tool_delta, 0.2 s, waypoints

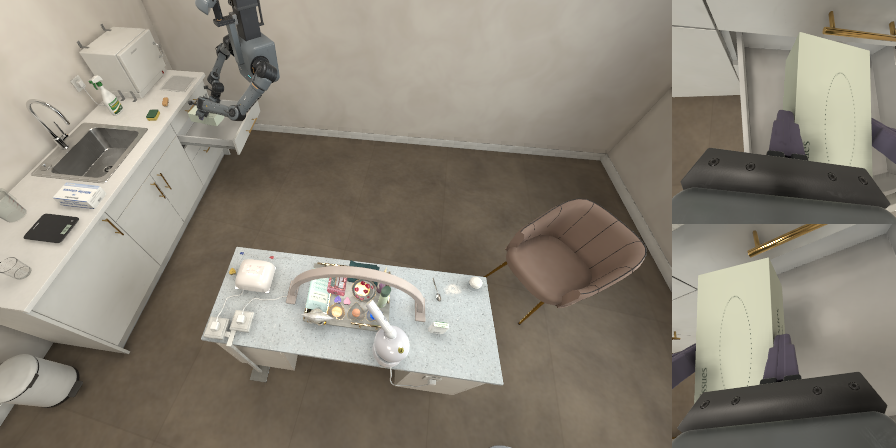R -1006 1406 2137, -56 83 1, 20 13 97, 0. L -1045 1406 2005, -46 83 31, 38 -14 92, 0. Base. Camera 2246, 0 82 58, 100 0 0

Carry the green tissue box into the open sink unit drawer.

R500495499501500501501 L500506499498500500500 B504496499
